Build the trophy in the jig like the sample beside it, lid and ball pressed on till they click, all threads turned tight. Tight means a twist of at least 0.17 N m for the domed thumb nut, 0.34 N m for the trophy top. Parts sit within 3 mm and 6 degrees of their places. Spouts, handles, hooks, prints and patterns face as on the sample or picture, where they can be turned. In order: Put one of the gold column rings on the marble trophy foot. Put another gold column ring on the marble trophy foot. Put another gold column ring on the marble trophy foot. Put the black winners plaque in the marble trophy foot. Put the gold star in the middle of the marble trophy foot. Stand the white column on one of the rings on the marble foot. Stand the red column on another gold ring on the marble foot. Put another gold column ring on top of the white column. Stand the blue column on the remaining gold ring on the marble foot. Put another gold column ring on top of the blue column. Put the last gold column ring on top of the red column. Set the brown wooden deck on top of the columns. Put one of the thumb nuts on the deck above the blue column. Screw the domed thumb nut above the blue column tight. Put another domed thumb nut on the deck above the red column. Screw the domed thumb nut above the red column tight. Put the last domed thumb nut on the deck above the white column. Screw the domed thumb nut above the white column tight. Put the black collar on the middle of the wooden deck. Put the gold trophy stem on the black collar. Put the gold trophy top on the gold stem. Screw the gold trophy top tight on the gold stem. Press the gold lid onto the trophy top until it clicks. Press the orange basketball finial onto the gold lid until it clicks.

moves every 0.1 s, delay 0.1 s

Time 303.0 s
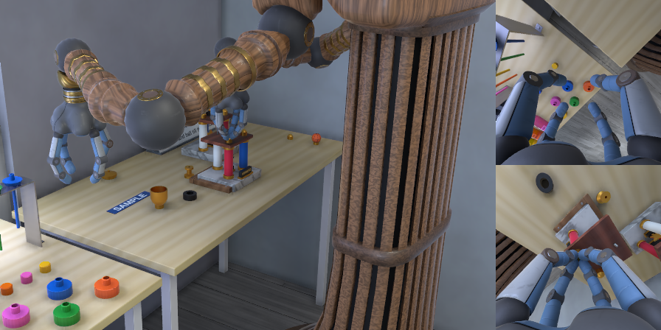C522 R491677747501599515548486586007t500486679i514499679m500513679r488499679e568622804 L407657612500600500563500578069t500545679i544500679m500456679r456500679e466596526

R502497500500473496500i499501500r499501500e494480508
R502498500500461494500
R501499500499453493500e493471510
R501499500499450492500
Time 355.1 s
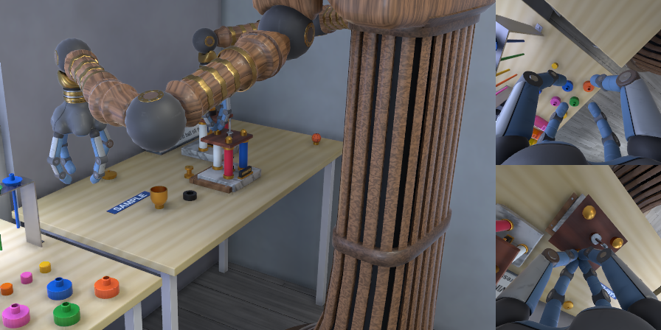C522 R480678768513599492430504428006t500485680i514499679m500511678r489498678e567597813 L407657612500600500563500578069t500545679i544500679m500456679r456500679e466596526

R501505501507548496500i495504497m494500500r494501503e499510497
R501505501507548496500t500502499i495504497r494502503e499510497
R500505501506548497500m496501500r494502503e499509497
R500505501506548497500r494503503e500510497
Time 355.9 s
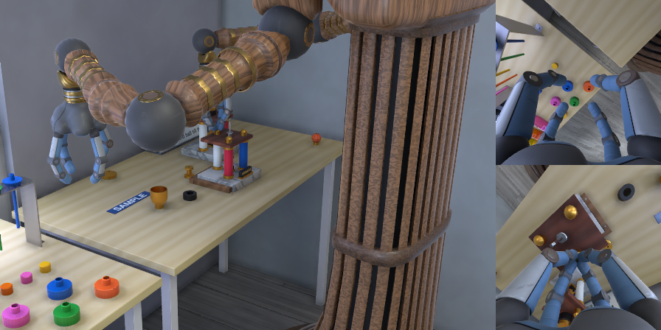C522 R480678768514599492421516559008t500485680i511501677m498513679r482501681e567604812 L407657612500600500563500578069t500545679i544500679m500456679r456500679e466596526

R501504501507548497500t500504498i499502500r503500499e501511497
R502504501507549496500r505499498e501513496
R502504501506549496500i501502501e500511496
R501504501506548497500t500504499r507498497e501511496
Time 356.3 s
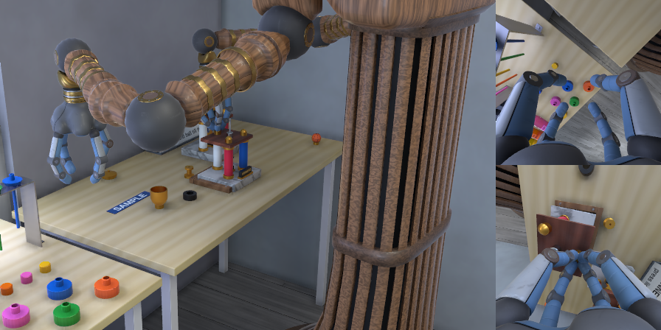C522 R480678768513599492471512595008t500487679i510501677m498514679r482502681e568607811 L407657612500600500563500578069t500545679i544500679m500456679r456500679e466596526

R501504501507548496500t500503499i502501502e500513495
R501504500507548496500i503500502r508497496e499513495
R501504500506544497500i504500502r509496495e500512495
R501504500505539497500i504499503e499511495
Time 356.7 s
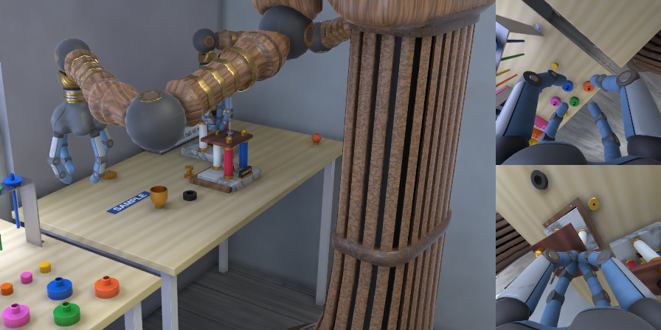C522 R480678768513599492548501588007t500488679i509502677m498515680r483503681e569612809 L407657612500600500563500578069t500545679i544500679m500456679r456500679e466596526

R501504500504526498500i505498503r509495495e500507497
R501504500502511499500t500501499
Ri506497503r509496496
Rt500500499r509496496
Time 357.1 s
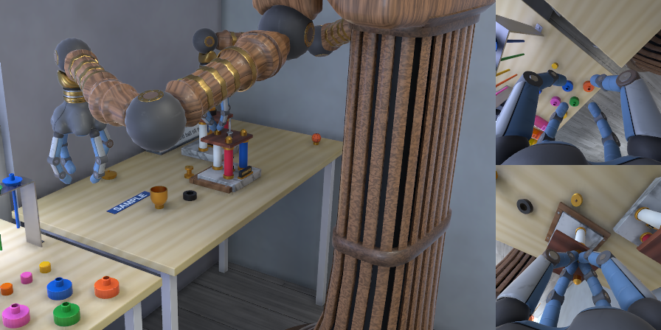C522 R480678768513599492572496570007t500489679i510502678m499515680r486501679e569613808 L407657612500600500563500578069t500545679i544500679m500456679r456500679e466596526

Ri507496504
R501500500
R500495500500500501500t500500501i508495504r509496495
R500495501498488502500
R501497501496473502500i499500499r504499497
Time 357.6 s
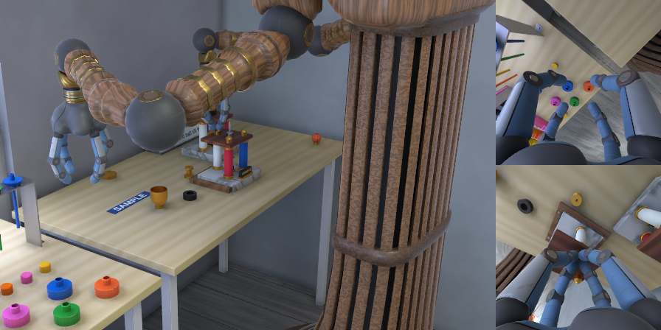C522 R479677768513599492570497572007t500487679i516498681m500514679r489499678e569613809 L407657612500600500563500578069t500545679i544500679m500456679r456500679e466596526

R502499500495463503500i496502498r500501500e497490503
R502499500494457504500i496502498r499501501
R502499500494454504500e497489503
R502500500494453504500
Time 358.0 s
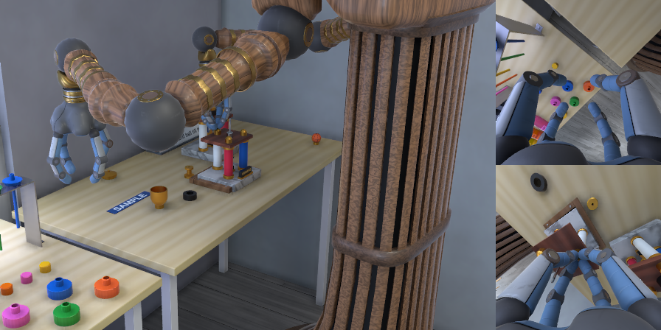C522 R479676768513599492527504596006t500487679i514499680m500514679r487500679e569610810 L407657612500600500563500578069t500545679i544500679m500456679r456500679e466596526

R501499500494453504500e496490502
R501499500494454504500
R502499500494454504500e497491502
R502500501493453504500
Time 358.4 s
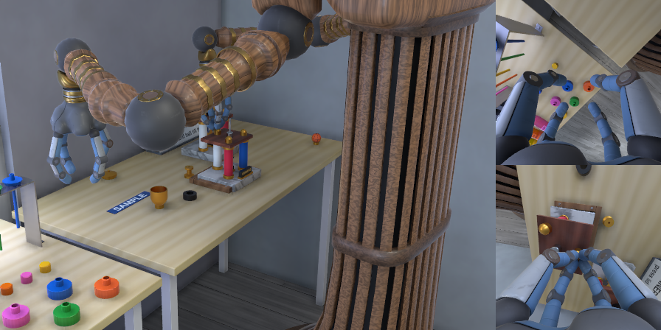C522 R480677768513599492450513586006t500487679i514500680m500514679r487500679e568604811 L407657612500600500563500578069t500545679i544500679m500456679r456500679e466596526

R501499501494453504500e496492501
R501500500494454504500
R501499499494454504500e496492501
R502499500494453504500
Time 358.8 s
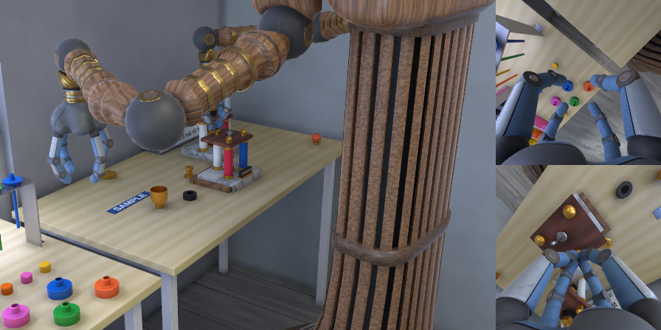C522 R480676768513599492409515539006t500487679i514500680m500514679r487500679e568602812 L407657612500600500563500578069t500545679i544500679m500456679r456500679e466596526

R502499501494453504500
R501500500494454503500e496494500
R501500500494454503500
R501499500494453504500e497493501
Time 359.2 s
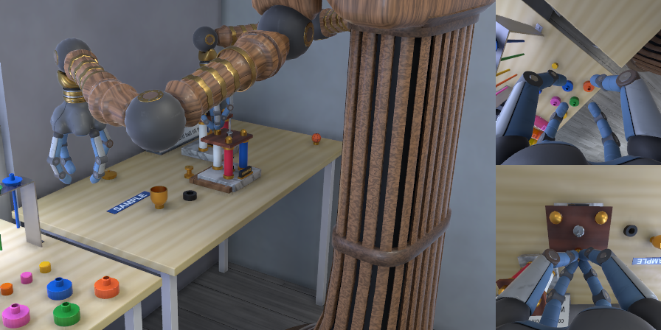C522 R480676768513599492408509461006t500487679i514500680m500514679r487500680e567599813 L407657612500600500563500578069t500545679i544500679m500456679r456500679e466596526

R502499500494453504500
R502499500494454504500e498493501
R501500500494454504500
R501499500494453504500
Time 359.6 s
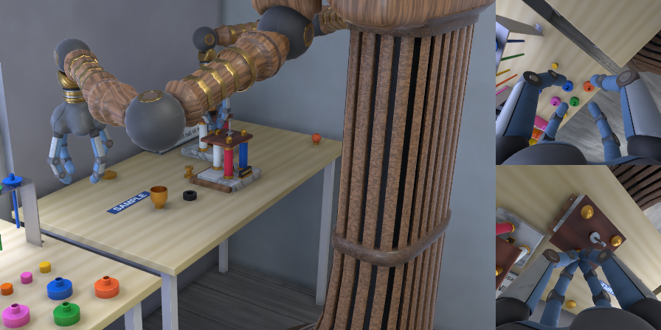C522 R480676768513599492456499410006t500487679i514500680m500514679r487500680e567596813 L407657612500600500563500578069t500545679i544500679m500456679r456500679e466596526

R502500500494453504500e497496500
R502499500494454504500
R501499500494454504500
R501499500494453504500e497495500
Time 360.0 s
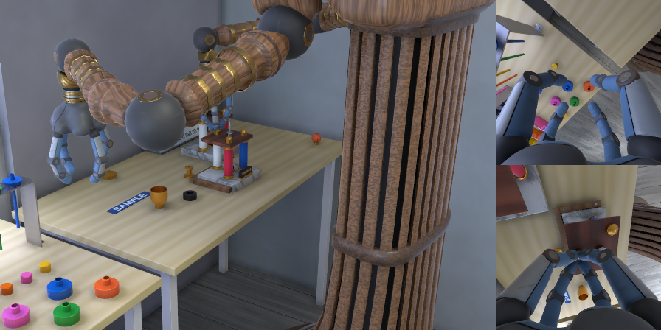C522 R480676768513599492525489404006t500487679i514500680m500514679r487500680e566594814 L407657612500600500563500578069t500545679i544500679m500456679r456500679e466596526

R501500500494453504500
R501499500494453504500
R502499500494454504500e498496500
R502499500494454504500
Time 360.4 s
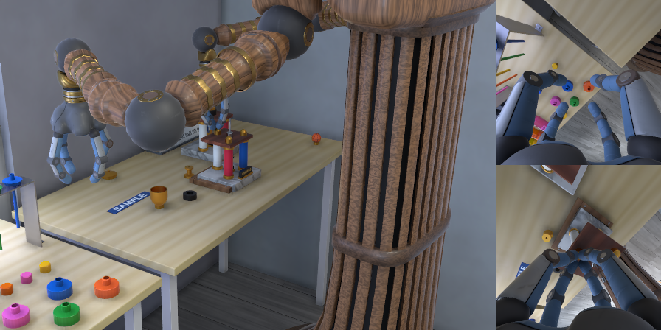C522 R480677768513599492577485438006t500487679i514500680m500514679r487500680e566593814 L407657612500600500563500578069t500545679i544500679m500456679r456500679e466596526

R501500501494454504500
R501500500494458503500e498497500
R502500500495464503500
R502504500497479502500
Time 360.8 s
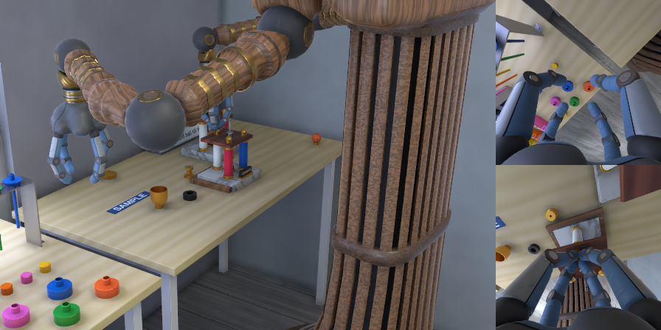C522 R480677768513599492599487508006t500487679i514500680m500514679r487500680e566591814 L407657612500600500563500578069t500545679i544500679m500456679r456500679e466596526

R501508500499495501500
R501506500502514499500
R501504500504530498500e499503499
R501504501505541497500e499504499
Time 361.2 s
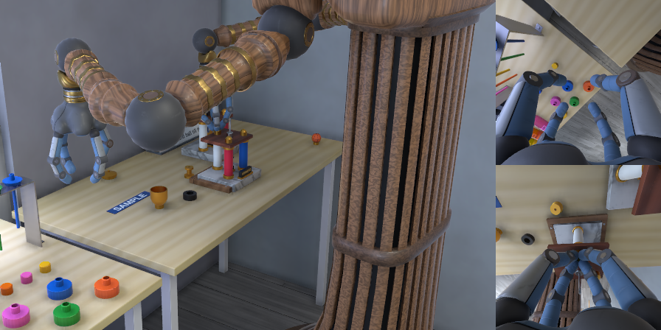C522 R480678768513599492599487506007t500487679i514500680m501514679r487500679e566592814 L407657612500600500563500578069t500545679i544500679m500456679r456500679e466596526

R501504501506546497500m498498500e500505499
R501504500507548496500i498500499r500499500e499507498
R501504500507548496500e499508498
R501504500507548496500m496498499r499498500e499508498
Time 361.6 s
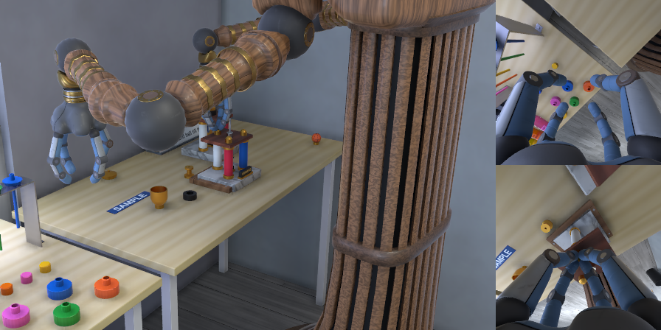C522 R480678768513599492580484442007t500488679i514500680m502514680r488501679e566594814 L407657612500600500563500578069t500545679i544500679m500456679r456500679e466596526

R501504500507548497500i497501498e499507498
R500504500506548497500m495497498e499507498
R500504500506548497500r498498501e499508498
R500504500506548496500i496501498m494497499e499508498
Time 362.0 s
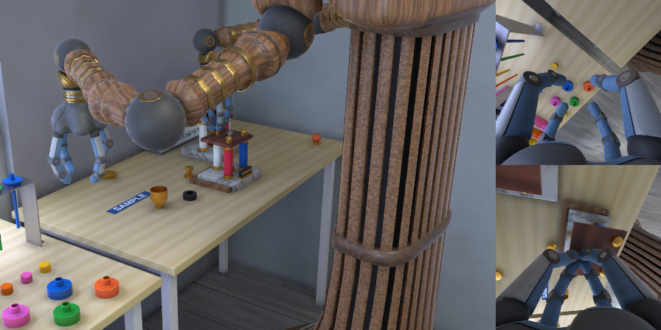C522 R480678768513599492521489403007t500487679i515499680m503514679r489500677e567596813 L407657612500600500563500578069t500545679i544500679m500456679r456500679e466596526

R500504500507548496500r497498502e498508497
R500503500507548496500i495502498m494497499e498508497
R500504500506548496500t500501499m493498499r496499503
R500504501506548497500i495503498e500509498
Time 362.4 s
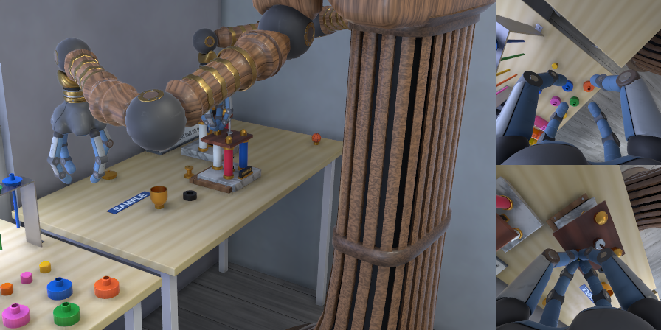C522 R480678768513599492452499412006t500486680i514499679m501512678r489499678e567599813 L407657612500600500563500578069t500545679i544500679m500456679r456500679e466596526

R501504501507547497500i495503497e500507498
R501504501507547496500t500503498i495504497m498500500r495501503e498508497
R500504500506548496500i494504497m501500500r494501503e499510497
R500504500506548496500t500502499i495504497m502500500e500510497
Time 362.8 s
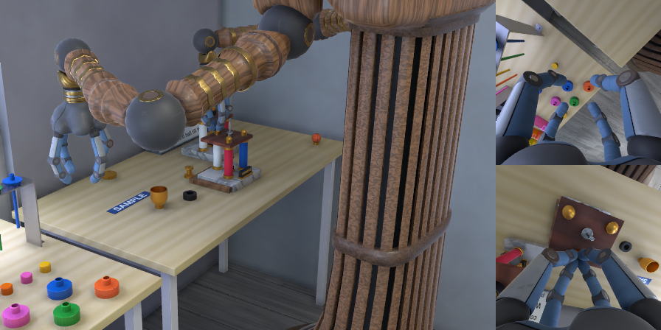C522 R480678768513599492407510464007t500486679i513499679m498513679r489498678e567601812 L407657612500600500563500578069t500545679i544500679m500456679r456500679e466596526

R501504500506548497500r494502503e501510497
R501504501506548497500t500503499i495505498e501511497
R501504501506548496500r495503503e501511497
R501504500506548496500t500504498r495503503e500511496
